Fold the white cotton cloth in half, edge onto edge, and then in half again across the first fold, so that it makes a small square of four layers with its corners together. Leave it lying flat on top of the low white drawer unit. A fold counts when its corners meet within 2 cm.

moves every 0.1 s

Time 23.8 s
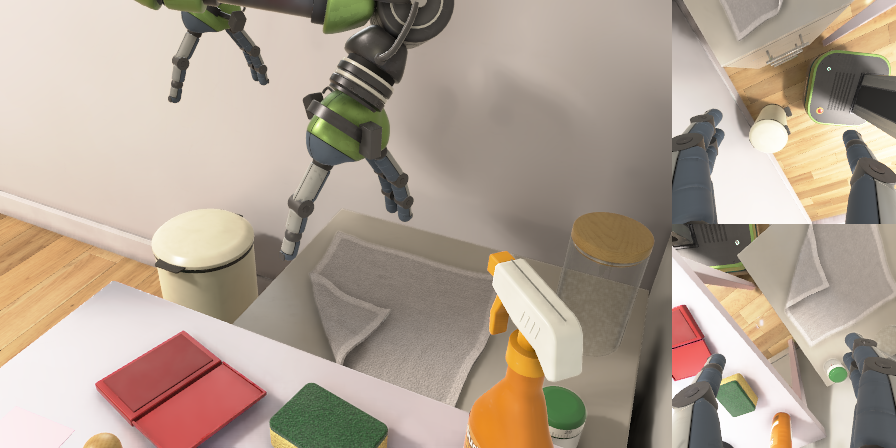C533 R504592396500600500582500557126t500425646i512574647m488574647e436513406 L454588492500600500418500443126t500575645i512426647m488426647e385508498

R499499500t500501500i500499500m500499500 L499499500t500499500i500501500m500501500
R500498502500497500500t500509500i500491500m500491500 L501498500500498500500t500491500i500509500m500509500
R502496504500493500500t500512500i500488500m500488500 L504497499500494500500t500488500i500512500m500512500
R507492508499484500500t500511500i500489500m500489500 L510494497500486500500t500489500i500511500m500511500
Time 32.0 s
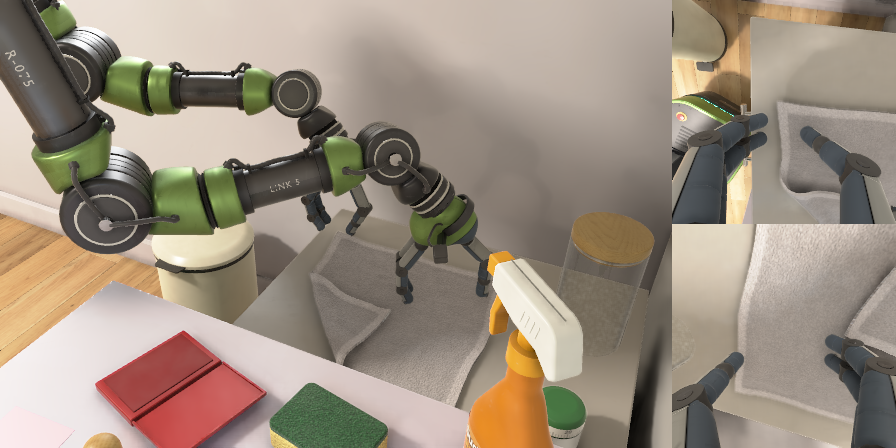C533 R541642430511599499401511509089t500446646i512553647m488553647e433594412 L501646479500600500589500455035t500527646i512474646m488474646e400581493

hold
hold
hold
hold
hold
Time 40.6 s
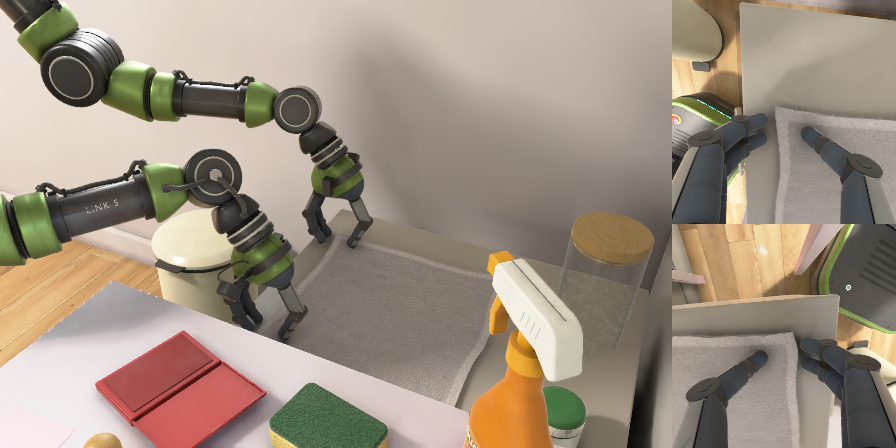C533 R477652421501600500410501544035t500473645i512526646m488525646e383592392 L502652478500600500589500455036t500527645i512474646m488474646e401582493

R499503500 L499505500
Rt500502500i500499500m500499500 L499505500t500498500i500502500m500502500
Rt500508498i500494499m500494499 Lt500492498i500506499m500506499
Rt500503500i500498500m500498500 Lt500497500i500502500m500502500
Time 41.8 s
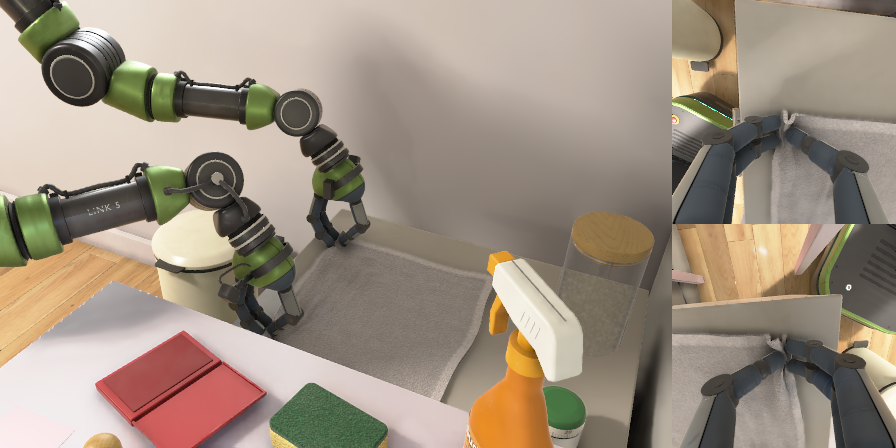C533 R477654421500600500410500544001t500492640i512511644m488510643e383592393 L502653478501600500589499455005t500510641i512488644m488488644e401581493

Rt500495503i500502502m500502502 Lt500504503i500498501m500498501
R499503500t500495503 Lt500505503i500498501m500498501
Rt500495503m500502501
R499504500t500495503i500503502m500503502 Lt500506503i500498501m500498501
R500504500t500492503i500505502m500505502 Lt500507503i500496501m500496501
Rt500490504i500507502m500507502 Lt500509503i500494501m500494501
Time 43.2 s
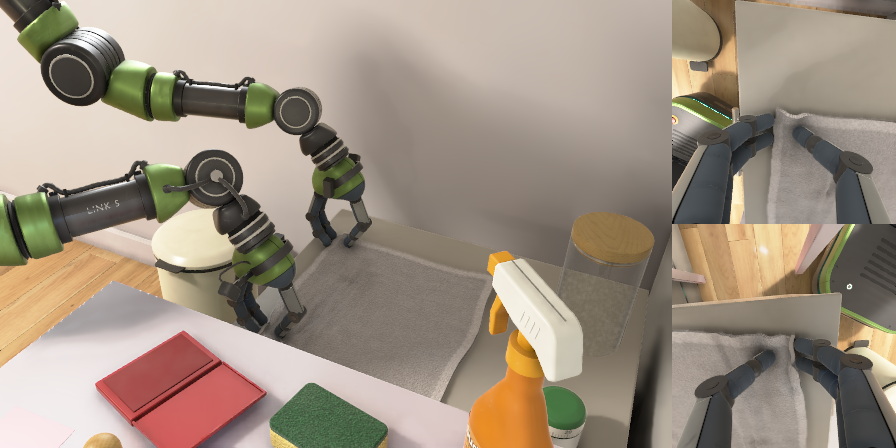C533 R477653422501600500410501544018t500483644i512518646m488518646e383592393 L502653478501600499589499455018t500517645i512482647m488482647e402581493

R499503500t500520491i500484494m500483494 Lt500489496i500509497m500510497
R499502500t500520490i500483493m500483493 L497504500t500486494i500512496m500512496
R499501500t500515493i500487495m500487495 L498503500t500487495i500511496m500511496
R499502500t500511496i500490497m500490497 Lt500492497i500508497m500508497
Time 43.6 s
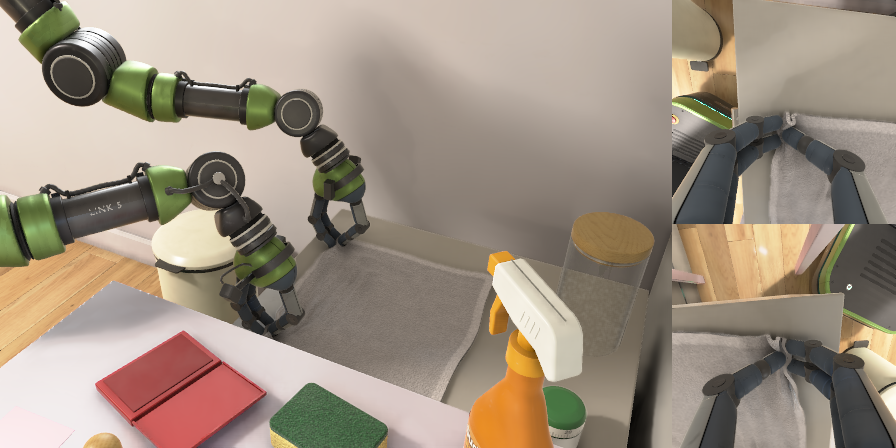C533 R477654422500600500410500544000t500493640i512510643m488509643e383592393 L502653478501600500589499455000t500507641i512490644m488491644e402581493

R499503500t500508498i500492498m500493498 L499503500t500496499i500505498m500505498
Rt500506498i500494498m500494498 L498504500t500499500i500503499m500503499
Rt500503500i500496499m500496499 Lt500501501i500501500m500501500
Rt500500501i500498500m500498500 Lt500503503i500500501m500499501
Rt500498502i500500501m500500501 L498505501t500504503i500499501
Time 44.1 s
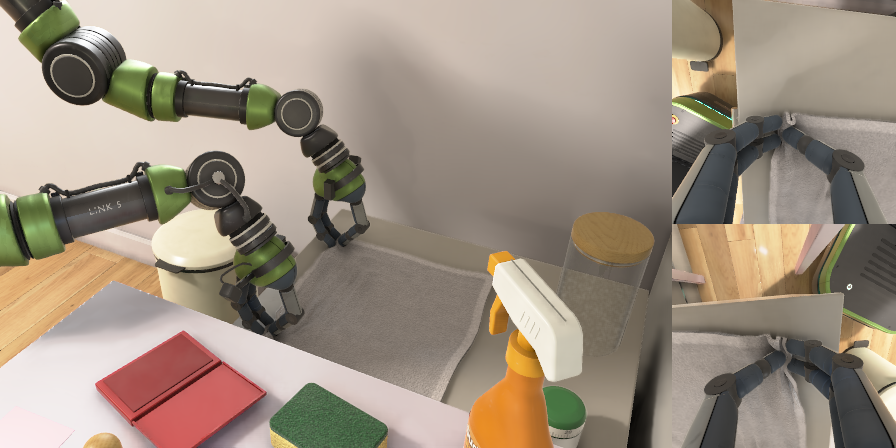C533 R477653422501600500410501544000t500493642i512510645m488510645e383592393 L502653478501600500589499455001t500507642i512490645m488490645e402581493

Rt500502500i500496499m500497499 Lt500499501i500503500m500502500
R499504500t500505498i500494498m500495498 L498505500t500493497i500508497m500508497
R500503500t500512494i500489495m500489495 Lt500486493i500514494m500514494
Rt500518490i500483492m500484492 L499505500t500482490i500517492m500516492
Rt500522486i500480490m500480490 L499504500t500478487i500520490m500520490
R500503500t500523486i500479490m500480490 Lt500478486i500521489
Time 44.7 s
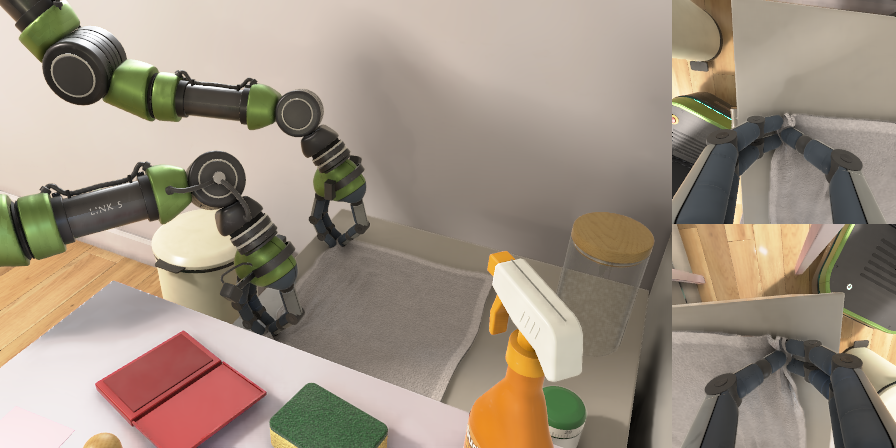C533 R478653422500600500410500544000t500494641i512510644m488509644e384592393 L503653478501600500589499455000t500506641i512491645m488491644e402581493

Rm500480490 L498504500m500521489
R500503500 Lt500478486
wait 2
R497499501 L496499501
R494492503 L494493502501500501500
R488481506 L489482504
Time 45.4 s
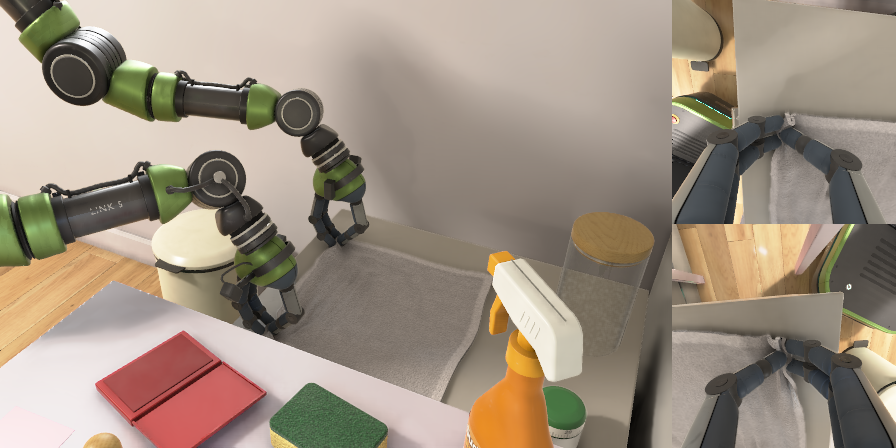C533 R477653422500600500410500544000t500494641i512509644m488508644e383592393 L502653477500600500589500455000t500505641i512491644m488491644e402581493

R482469509 L484470505m500521490
R475461513t500523486 L478461508500499500500
R470459515 L473460511
R466462517m500480490 L468462514
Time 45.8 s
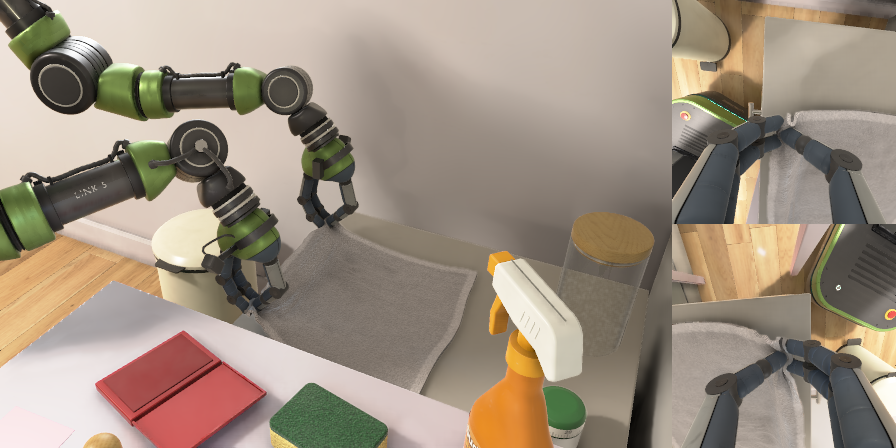C533 R472644425500600500410500544000t500494641i512509645m488508644e382591387 L498644479500600501590500456000t500505641i512492644m488492644e395586494

R463466519501500501500i500479490 L464466516
R461470519i500479489 L461470518
R461474519 L461474519
R467480515t500523485 L467479516
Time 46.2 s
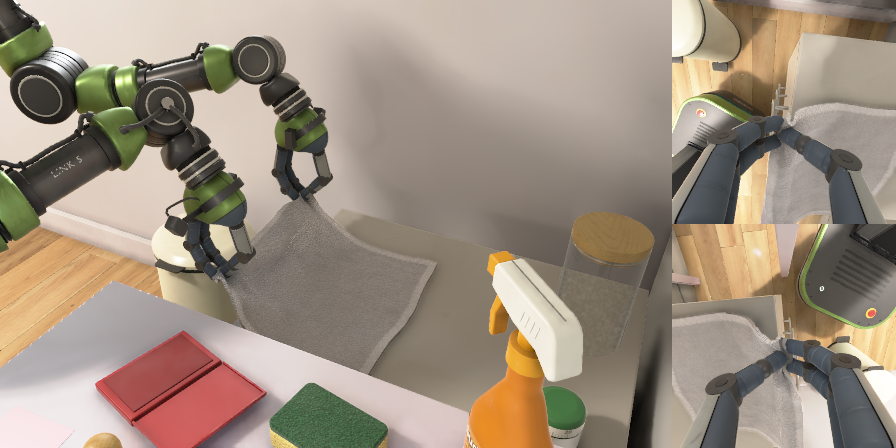C533 R459633431500600501410500544000t500494641i512509645m488508644e384589377 L485633485500600500590500456000t500505641i512492644m488492644e384591496

R475486511 L475485511
R485492507 L485491507
hold
hold
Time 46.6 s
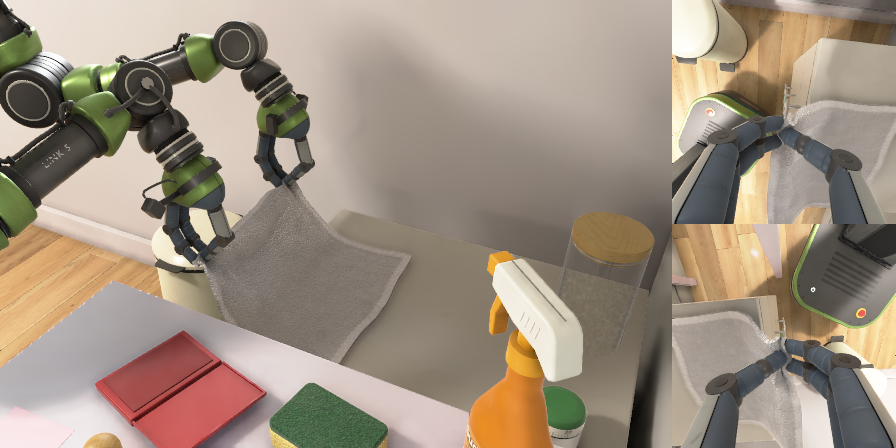C533 R453629434500600501410500544000t500494641i512509645m488508644e388588373 L479629488500600500590500456000t500505641i512492644m488492644e379592497

hold
R499499500
hold
R499499500
hold
L500499499
hold
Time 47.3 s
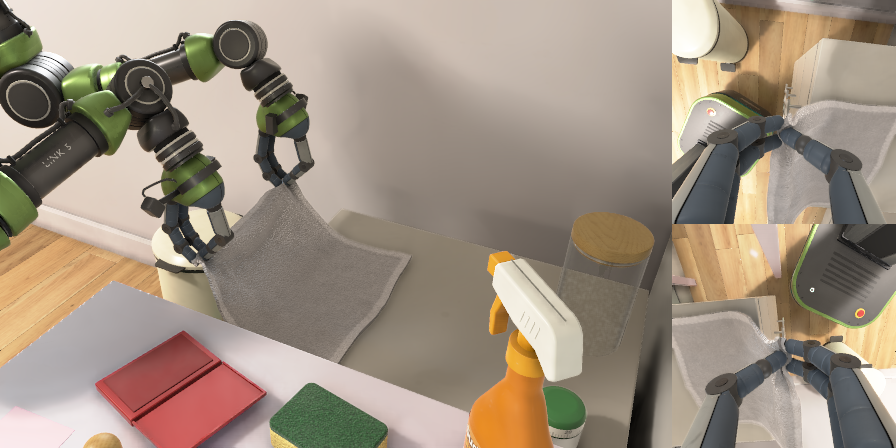C533 R453629434499600501410499544000t500494641i512509645m488508644e388588373 L479629488499600500590501456000t500505641i512492644m488492644e379592497

hold
L500500500
hold
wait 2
R505501497499500499500 L505500497499500499500
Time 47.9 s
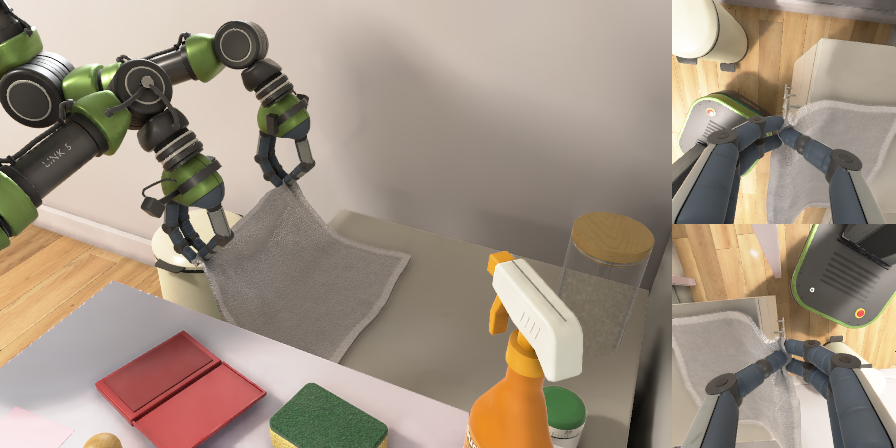C533 R453629434499600501410499544000t500494641i512509645m488508644e388588373 L480629488499600500590501456000t500505641i512492644m488492644e380592497

R512502494 L512501494499500498500
R524505488 L524503488499500497500
R534507484 L535506483499501497500
R542508480500501500500 L542508479498501496500
